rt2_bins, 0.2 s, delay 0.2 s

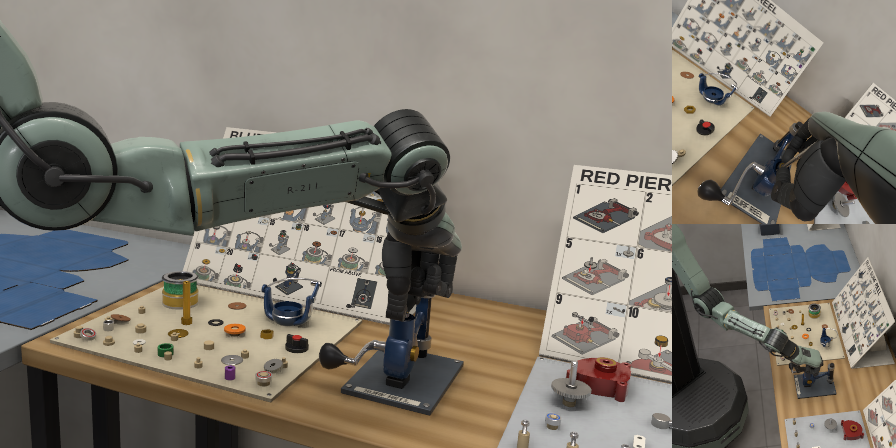R 702 156 96, -3 2 -100, 64 77 0, 1, tips 23 42 129, 24 70 131, 8 53 81, -13 50 72. Base. Camera 360 -660 440, 28 93 -25, 96 -28 5

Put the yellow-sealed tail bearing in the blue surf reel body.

0 128 128 128 128 128 128 245 128 127 128 128 129 128 128 128 131 128 127 131 128 128 128
